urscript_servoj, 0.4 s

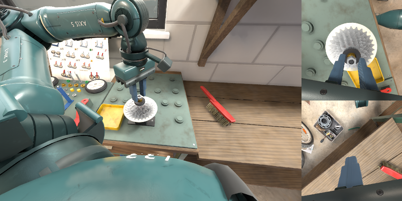R joints 134 62 -109 117 -63 99 -127, 361 -268 194, 0 0 -100, 0 100 0, 0. L joints 127 63 -99 134 -62 96 -28, 292 221 158, 0 1 -100, -99 16 0, 26. Torso joints 291. Base. Head 33 45. Camera 97 45 392, 59 39 -71, 55 -84 0
servoj([2.3386, 1.0829, -1.9009, 2.0365, -1.1005, 1.7348, -2.2110]) # right
rq_move(255) # right
servoj([2.2120, 1.0960, -1.7355, 2.3399, -1.0798, 1.6721, -0.4908]) # left
rq_move(194) # left
set_torso([0.291])
set_base([0.000, 0.000, 0.0000])
set_head([0.5800, 0.7860])

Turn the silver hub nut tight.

servoj([2.3113, 1.0915, -1.8453, 2.3376, -1.0601, 1.6271, 0.4630]) # left
set_base([0.000, 0.000, 0.0001])
set_head([0.5774, 0.7858])
